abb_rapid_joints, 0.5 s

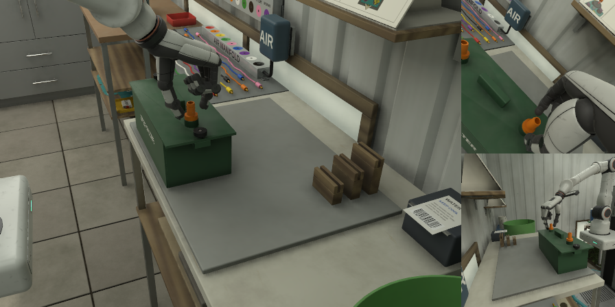R joints -7 -11 127 7 29 -29, 551 104 186, 6 0 -100, 95 30 6, 24, tips 21 35 176, 22 99 178, 9 62 104, -14 57 93, -30 55 84. Torso joints 458. Base. Camera 321 -763 612, 30 80 -52, 94 -35 0
MoveAbsJ [-6.9,-11.1,127.0,7.3,28.5,-29.0], vmax, fine, tool0;
g_MoveTo 23.7;
Set_thumb [21.2,35.2,176.2];
Set_index [21.8,98.7,177.8];
Set_middle [8.8,61.8,104.2];
Set_ring [-14.1,57.4,93.2];
Set_little [-29.9,55.2,83.5];
Set_torso [458.0];
Set_base [0.0,0.0,0.0];

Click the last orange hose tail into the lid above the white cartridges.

MoveAbsJ [-6.9,-13.4,123.9,3.3,34.7,-28.0], vmax, fine, tool0;
g_MoveTo 23.2;
Set_thumb [21.4,35.3,176.3];
Set_index [21.7,97.9,177.7];
Set_middle [8.7,62.0,105.6];
Set_ring [-14.2,56.7,93.6];
Set_little [-30.0,55.2,85.1];
Set_base [-0.1,0.0,0.0];
